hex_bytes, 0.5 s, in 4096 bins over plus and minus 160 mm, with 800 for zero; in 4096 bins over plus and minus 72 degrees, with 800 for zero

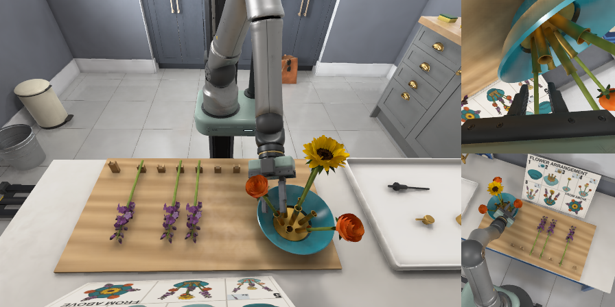R 117 491 291, 1 45 -89, 90 -40 -19, 32. Camera 593, 2 72 69, 100 -3 0

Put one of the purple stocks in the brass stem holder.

81E6436428569FF77CB4E
